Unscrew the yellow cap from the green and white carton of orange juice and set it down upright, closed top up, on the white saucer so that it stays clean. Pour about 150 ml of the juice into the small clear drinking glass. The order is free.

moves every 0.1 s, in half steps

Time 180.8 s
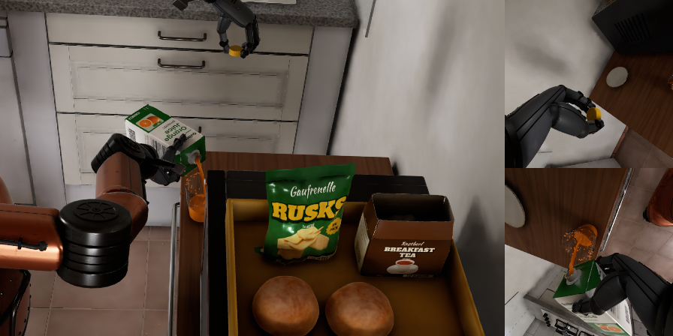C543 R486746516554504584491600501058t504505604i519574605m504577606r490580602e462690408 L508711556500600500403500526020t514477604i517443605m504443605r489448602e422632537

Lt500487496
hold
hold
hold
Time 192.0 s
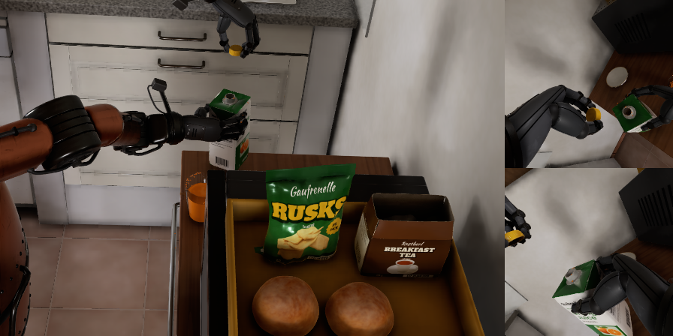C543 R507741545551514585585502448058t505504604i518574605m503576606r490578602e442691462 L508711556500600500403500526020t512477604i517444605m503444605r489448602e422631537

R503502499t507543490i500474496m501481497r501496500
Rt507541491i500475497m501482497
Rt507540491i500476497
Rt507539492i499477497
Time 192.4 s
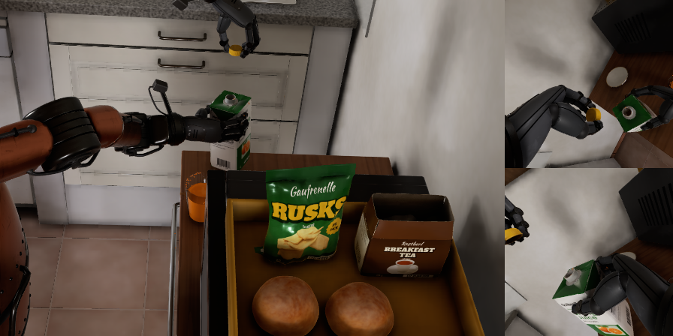C543 R507741545552514585585503448058t504504604i519574605m504576606r490579602e441692462 L508711556500600500403500526020t511477604i517444605m503444605r489448602e422631537

Rt507542490i499475496 Lt502487496
Rt508543490i499474496m500481497
hold
hold
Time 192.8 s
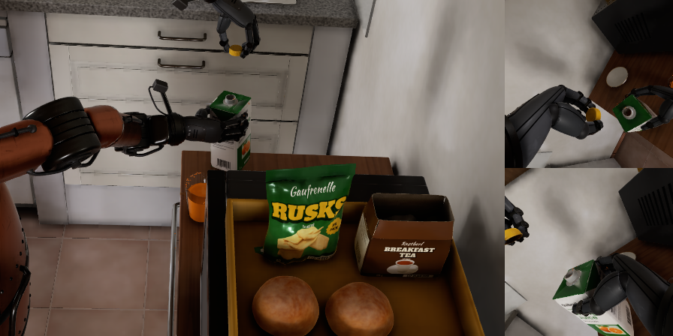C543 R507741545552514584585503448058t503504603i518573605m504576606r490579602e441692462 L508711556500600500404500526020t512477604i517444605m503444605r489448602e422631537

hold
hold
hold
hold
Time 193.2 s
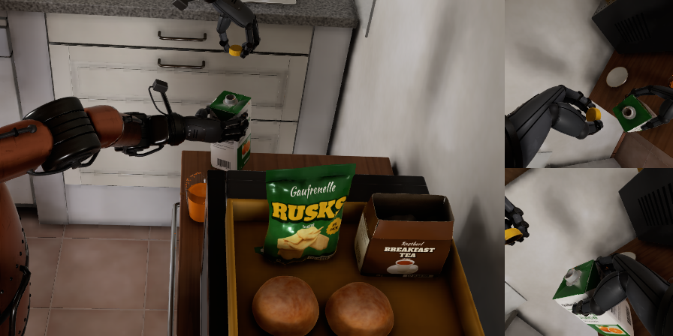C543 R507741545552514584585503448058t503504603i518573605m504576606r490579602e441692462 L508711556500600500404500526020t512477604i517444605m503444605r489448602e422631537

R498498499
R499502497502502501500
R499506497504502502500
R499506497505502503500
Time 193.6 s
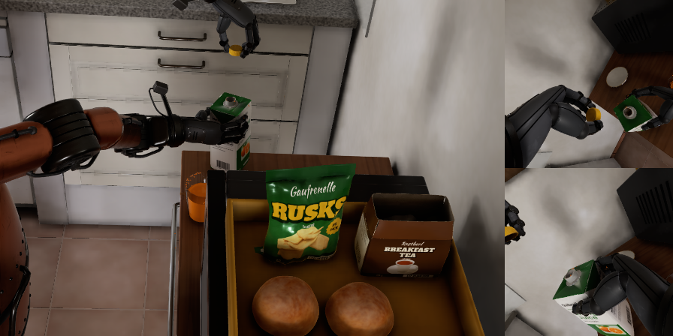C543 R507743545552514584585505447058t503504603i518573605m504576606r490579602e441693462 L508711556500600500404500526020t512477604i517444605m503444605r489448602e422631537

R499506497505502503500 Lt503487497
R501508498504502505500
R501508498504502505500
R499508497505502503500
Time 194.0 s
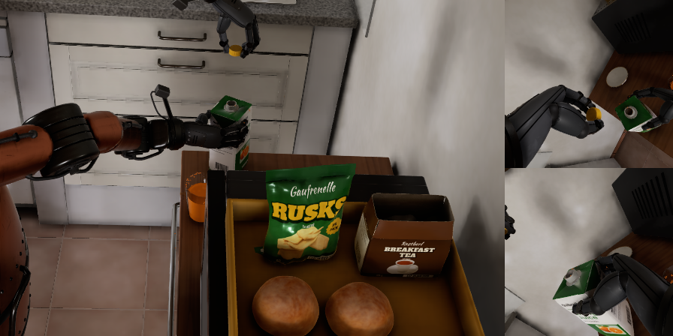C543 R508745545553512584583509446058t503504603i518573605m504576606r490579602e441695462 L508711556500600500404500526020t513477604i517444605m504444605r489448602e422631537

R499508497505502503500
R499508497504502505500
R499506497504502505500
R498508499
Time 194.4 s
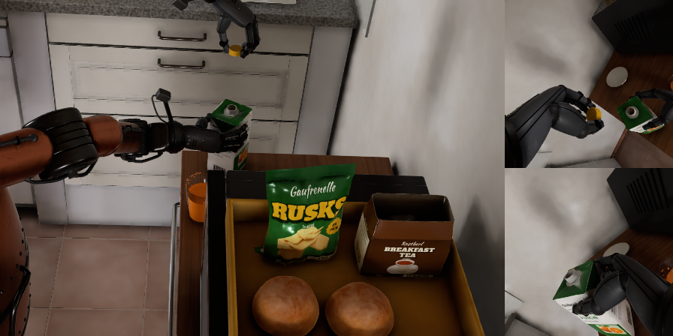C543 R508747544554511583582514445058t503504603i518573605m504576606r490579602e440697462 L508711556500600500404500526020t513477604i517444605m504444605r489448602e422631537

R498508499 Lt500487497
R498508499
R500506500
R498510499
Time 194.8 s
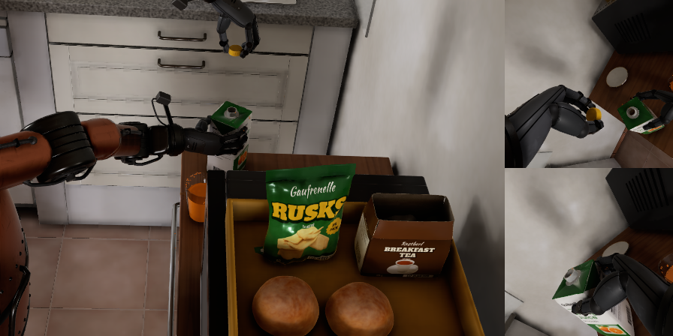C543 R508749544554511583582513445058t504504604i519573605m504576606r490579602e439699463 L508711556500600500404500526020t513477605i517444605m504444605r489448602e422631537

R498496499502500501500
hold
hold
R499496497500500500500
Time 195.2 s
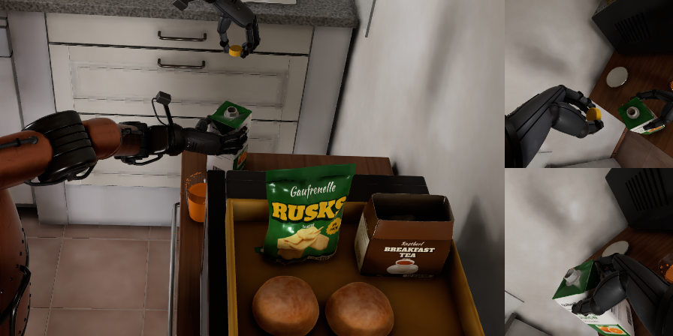C543 R508749544554510584582514445058t504504604i519573605m504576606r490579602e440698463 L508711556500600500404500526020t513477605i517444605m504444605r489448602e422631537

hold
R500496500
hold
hold
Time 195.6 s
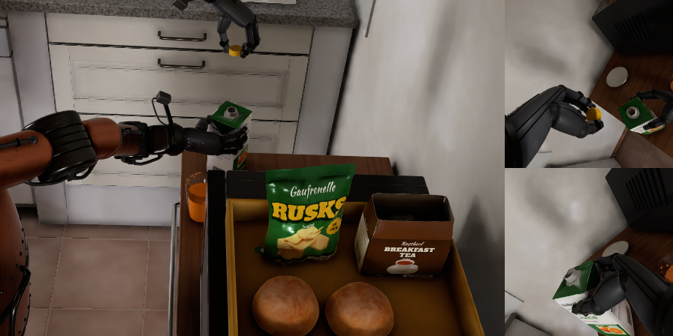C543 R508749544554511584582514445058t504504604i519573605m504576606r490579602e440698463 L508711556500600500404500526020t513477605i517444605m504444605r489448602e422631537

hold
hold
hold
hold
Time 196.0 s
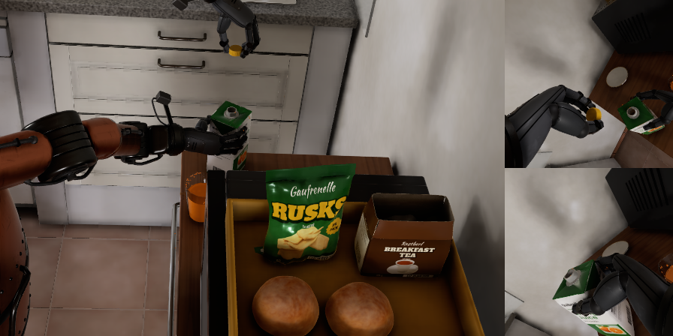C543 R508749544554511584582514445058t503504603i519573605m504576606r490579602e440698463 L508711556500600500404500526020t513477605i517444605m504444605r489448602e422631537

hold
hold
hold
hold
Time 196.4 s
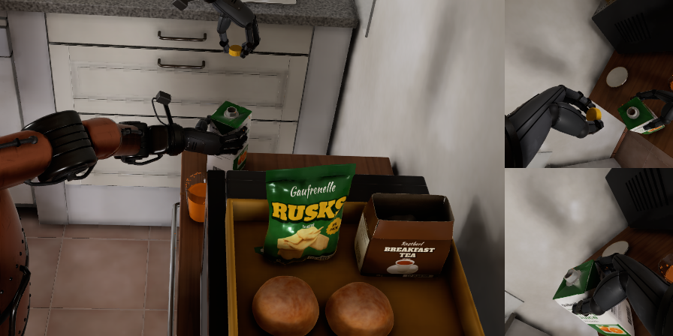C543 R508749544554511584582514445058t503504603i519573605m504576606r490579602e440698463 L508711556500600500404500526020t513477605i517444605m504444605r489448602e422631537

hold
hold
hold
hold
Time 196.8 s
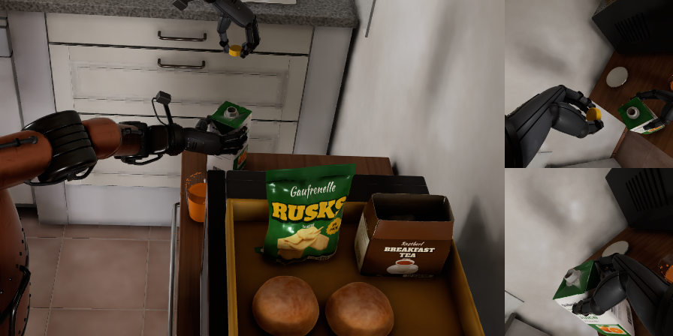C543 R508749544554511584582514445058t503504603i519573605m504576606r490579602e440698463 L508711556500600500404500526020t513477605i517444605m504444605r489448602e422631537

R500502500497500496500t505529497i499483499m500487499r499497500
R498504499t501507500i500496500m500497500r500499500
Rt500499500i500502500m500502500r500502500
Rt499497499i500503500m500504500r500504500
